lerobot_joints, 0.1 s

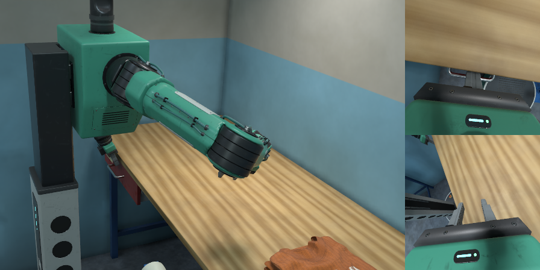R joints 59 79 -87 125 105 -46 -41, 393 -254 1007, -1 64 -77, 94 -26 -22, 42. L joints 26 81 -105 113 -22 -34 110, 242 464 755, 40 0 -92, 0 -100 0, 0. Torso joints 781. Base. Camera -367 -1408 1696, 46 81 -37, 88 -47 6
{"right_j1.pos": 59.1, "right_j2.pos": 78.9, "right_j3.pos": -87.0, "right_j4.pos": 124.8, "right_j5.pos": 104.9, "right_j6.pos": -45.5, "right_j7.pos": -40.6, "right_grip.pos": 38, "left_j1.pos": 26.3, "left_j2.pos": 81.0, "left_j3.pos": -104.9, "left_j4.pos": 113.0, "left_j5.pos": -21.6, "left_j6.pos": -34.2, "left_j7.pos": 110.3, "left_grip.pos": 0, "t1.pos": 781.5, "forward.pos": 0.0, "left.pos": 0.0, "turn_left.pos": 0.0}

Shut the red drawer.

{"right_j1.pos": 59.1, "right_j2.pos": 78.7, "right_j3.pos": -87.0, "right_j4.pos": 124.6, "right_j5.pos": 105.0, "right_j6.pos": -45.6, "right_j7.pos": -40.6, "right_grip.pos": 38, "left_j1.pos": 26.7, "left_j2.pos": 80.4, "left_j3.pos": -104.2, "left_j4.pos": 112.4, "left_j5.pos": -22.5, "left_j6.pos": -34.4, "left_j7.pos": 110.9, "left_grip.pos": 0, "t1.pos": 781.4, "forward.pos": 0.0, "left.pos": 0.0, "turn_left.pos": 0.0}
